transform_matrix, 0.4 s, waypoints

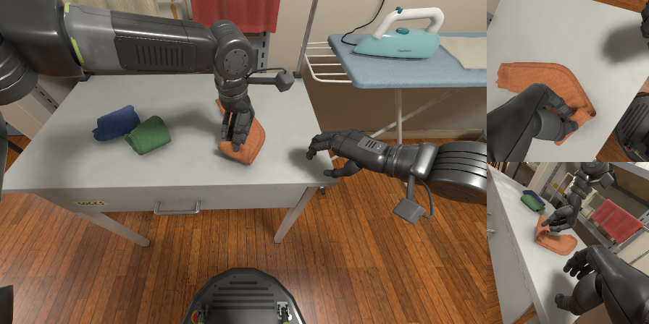R 409 -185 878, 28 27 -92, 65 65 39, 40, tips 15 19 125, 21 74 125, 4 75 125, -13 75 122, -27 77 109. L 469 13 875, -49 20 -85, -78 33 53, 1, tips 17 -37 126, 20 -53 126, 8 -52 127, -13 -47 122, -28 -49 109. Base. Head 0 46. Camera 154 -2 1252, 57 0 -82, 0 -100 0
right matrix: -0.709 0.649 0.276 0.409 0.705 0.654 0.274 -0.185 -0.003 0.389 -0.921 0.878; gripper: 0.040; thumb: 0.015 0.019 0.125; index: 0.021 0.074 0.125; middle: 0.004 0.075 0.125; ring: -0.013 0.075 0.122; little: -0.027 0.077 0.109
left matrix: -0.386 -0.782 -0.490 0.469 -0.923 0.330 0.200 0.013 0.005 0.529 -0.849 0.875; gripper: 0.001; thumb: 0.017 -0.037 0.126; index: 0.020 -0.053 0.126; middle: 0.008 -0.052 0.127; ring: -0.013 -0.047 0.122; little: -0.028 -0.049 0.109
base: 0.000 0.000 0.000
head: -0.001 0.797

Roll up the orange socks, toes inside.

right matrix: -0.709 0.648 0.277 0.409 0.705 0.654 0.275 -0.185 -0.003 0.390 -0.921 0.878; thumb: 0.015 0.020 0.124; index: 0.021 0.075 0.125; ring: -0.012 0.075 0.121
left matrix: -0.360 -0.692 -0.626 0.483 -0.933 0.268 0.240 0.007 0.002 0.671 -0.742 0.872; gripper: 0.000; thumb: 0.020 -0.076 0.106; index: 0.019 -0.034 0.117; middle: 0.005 -0.039 0.120; little: -0.027 -0.049 0.109
